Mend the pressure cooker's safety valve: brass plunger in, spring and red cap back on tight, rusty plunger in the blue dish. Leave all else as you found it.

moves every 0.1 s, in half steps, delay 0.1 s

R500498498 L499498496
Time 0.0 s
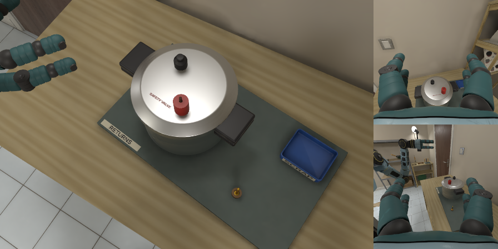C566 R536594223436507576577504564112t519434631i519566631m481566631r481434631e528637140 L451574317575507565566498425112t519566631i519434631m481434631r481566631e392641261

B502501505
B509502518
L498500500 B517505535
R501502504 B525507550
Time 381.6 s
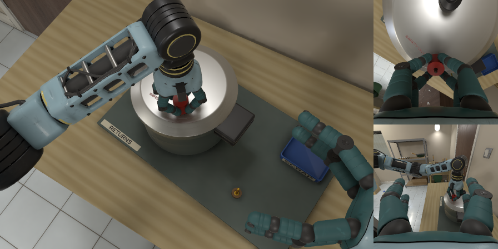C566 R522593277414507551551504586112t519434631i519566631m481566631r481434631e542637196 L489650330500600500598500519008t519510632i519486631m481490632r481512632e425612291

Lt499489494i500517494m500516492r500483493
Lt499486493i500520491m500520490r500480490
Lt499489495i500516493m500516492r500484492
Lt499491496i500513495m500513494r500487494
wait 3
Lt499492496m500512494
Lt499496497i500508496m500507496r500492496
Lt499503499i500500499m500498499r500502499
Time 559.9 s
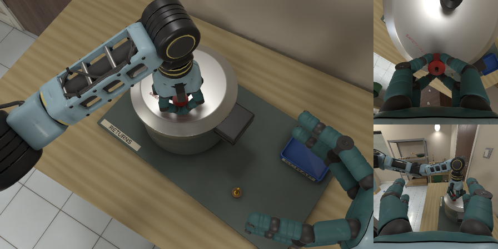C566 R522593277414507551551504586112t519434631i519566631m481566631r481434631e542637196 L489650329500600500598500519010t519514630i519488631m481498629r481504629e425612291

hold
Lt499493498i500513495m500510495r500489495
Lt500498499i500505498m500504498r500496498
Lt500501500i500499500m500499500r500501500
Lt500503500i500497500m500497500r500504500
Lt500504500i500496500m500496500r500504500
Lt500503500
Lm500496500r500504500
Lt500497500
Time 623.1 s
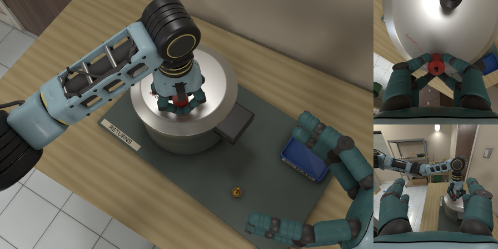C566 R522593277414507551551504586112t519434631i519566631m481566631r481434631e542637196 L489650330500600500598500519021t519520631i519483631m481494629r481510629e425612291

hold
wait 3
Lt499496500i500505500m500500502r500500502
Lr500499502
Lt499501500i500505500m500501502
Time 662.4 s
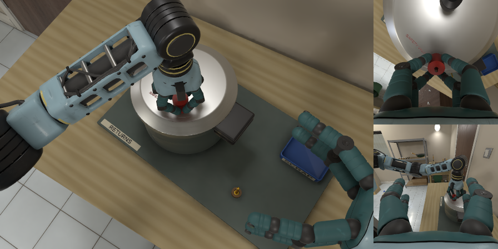C566 R522593277414507551551504586112t519434631i519566631m481566631r481434631e542637196 L489650330500600500598500519017t518518631i519485631m481492632r481507632e425612291

Lt500493498i500511497m500507496r500491496
Lt500489496i500517493m500514492r500485492
Lt500488496i500519492m500517491r500482490
hold
Li500519491m500511494r500486492
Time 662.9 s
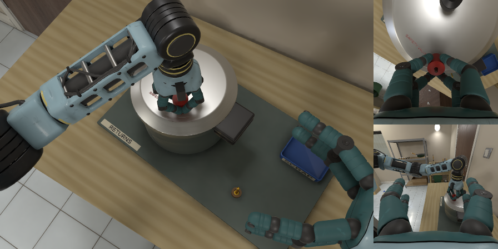C566 R522593277414507551551504586112t519434631i519566631m481566631r481434631e542637196 L489650330500600500598500519010t519514630i519488631m481497629r481503630e425612291

Li500518492m500512494r500486492
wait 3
Lt500492497i500514494m500509495r500489494
Lt500497499i500505498m500503498r500496498
Lt500501500i500499500m500499500r500501500
Lt500503500i500497500m500497500r500503500
Lt500505500i500496500m500495500r500505500
Lm500496500r500504500
hold
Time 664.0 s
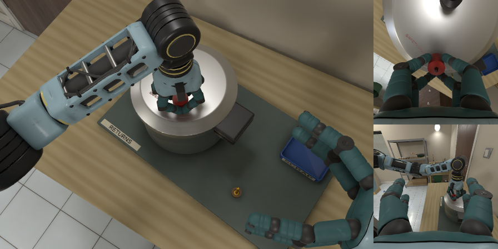C566 R522593277414507551551504586112t519434631i519566631m481566631r481434631e542637196 L489650330500600500598500519019t519519630i519484631m481493629r481507630e425612291

Lt500498500m500498500r500503500
Lt500496500m500498500
hold
hold
hold
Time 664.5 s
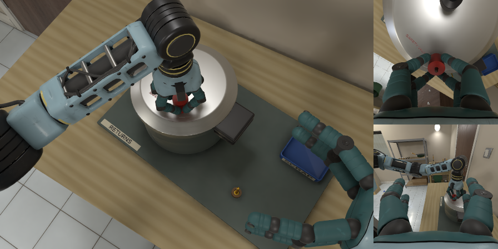C566 R522593277414507551551504586112t519434631i519566631m481566631r481434631e542637196 L489650330500600500598500519017t519516631i519483631m481491629r481509630e425612291

Lt499501500i500505500m500500502r500499502
hold
Li500505500m500501502r500498501
Li500501500m500503501r500496500
Lm500504501
Lt500498499i500505498m500503498r500496498
Lt500494498i500512495m500509495r500490495
Lt500490496i500519492m500515491r500484491
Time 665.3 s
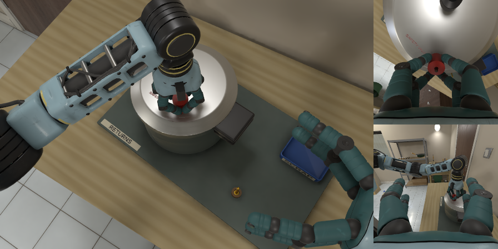C566 R522593277414507551551504586112t519434631i519566631m481566631r481434631e542637196 L489650330500600500598500519015t518517630i519486631m481493631r481507631e425612291

Lt500490497i500519492m500516492r500483491
Lt500491497m500514493
Lt500491497m500510495r500487494
Lm500511494r500487493
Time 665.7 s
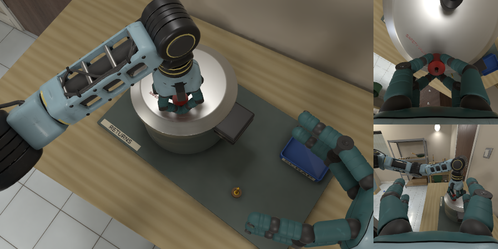C566 R522593277414507551551504586112t519434631i519566631m481566631r481434631e542637196 L489650330500600500598500519011t519515630i519488631m481497629r481504630e425612291

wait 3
Lt500493498i500513495m500509496r500490495
Lt500498499i500504498m500503498r500497498
Lt500501500i500499500m500499500r500501500
Lt500503500i500497500m500497500r500503500
Lt500503500i500497500m500496500r500503500
Lm500497500r500503500
Lm500497500r500503500
Lt500498500m500498500r500503500
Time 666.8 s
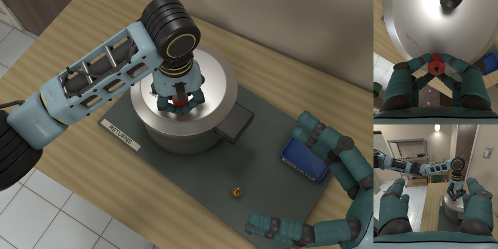C566 R522593277414507551551504586112t519434631i519566631m481566631r481434631e542637196 L489650330500600500598500519019t519519630i519484631m481493629r481507629e425612291

Lt500496500m500498500
Lm500499500r500503501
Lr500502501
hold
Lt500502501i500505500m500500502r500500502
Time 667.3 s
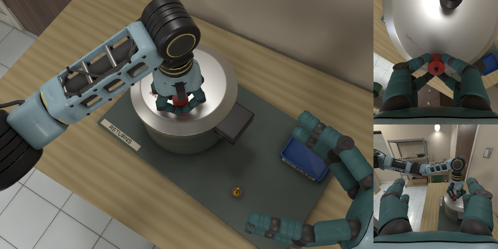C566 R522593277414507551551504586112t519434631i519566631m481566631r481434631e542637196 L489650330500600500598500519016t519517631i519485631m481492629r481508630e425612291

Lr500499502
Li500505500m500501502r500498501
Li500500499m500503501r500496500
Lt500498499i500504498m500502499r500497498
Lt500493498i500511496m500508496r500491496
Lt500489496i500518493m500514492r500485492
Lt500489496i500519491m500516491r500483491
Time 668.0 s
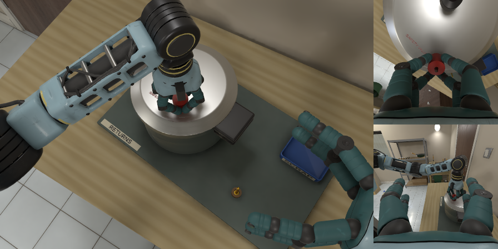C566 R522593277414507551551504586112t519434631i519566631m481566631r481434631e542637196 L489650330500600500598500519012t519515630i519487631m481494630r481507631e425612291

Li500519491r500482491
Lm500511494r500486492
Li500518492m500512494
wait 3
Lt500493497i500514494m500509495r500489495
Lt500498499i500505498m500503498r500496498
Lt500501500i500499500m500499500r500501500
Lt500503500i500497500m500497500r500503500
Lt500504500i500496500m500496500r500504500
hold
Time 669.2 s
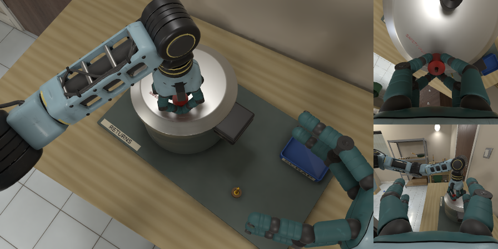C566 R522593277414507551551504586112t519434631i519566631m481566631r481434631e542637196 L489650330500600500598500519015t519517630i519486631m481496629r481506630e425612291

Lt500501500m500497500r500504500
Lt500497500m500497500
Lt500496500m500498500
Lm500499500
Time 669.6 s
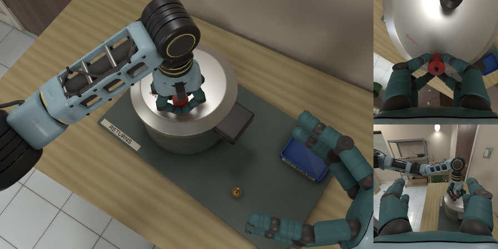C566 R522593277414507551551504586112t519434631i519566631m481566631r481434631e542637196 L489650330500600500598500519017t519516630i519483631m481492629r481509629e425612291

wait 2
Lt499502501i500505500m500499503r500500502
Lm500500502
Li500505500m500501502r500499502
Li500500499m500503501r500497501
Li500499499m500504500r500496500
Lt500496499i500506498m500504498r500496498
Lt500492497i500514495m500510494r500490494
Lt500488496i500520492m500516491r500484491
